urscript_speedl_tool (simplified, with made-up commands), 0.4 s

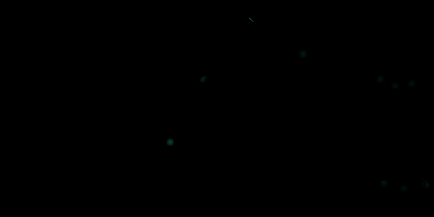R -60 713 392, 0 100 0, 70 0 -71, 94. L -67 764 47, -59 57 -57, 70 0 -72, 82. Camera 2034, 0 99 13, 100 0 0

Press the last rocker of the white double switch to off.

right: speedl(in_tool([0.000, 0.000, 0.000, 0.00, 0.00, 0.00]), a=5)
right: rq_move(0)
left: speedl(in_tool([0.000, 0.002, -0.002, 0.00, 0.00, 0.00]), a=5)
left: rq_move(1)
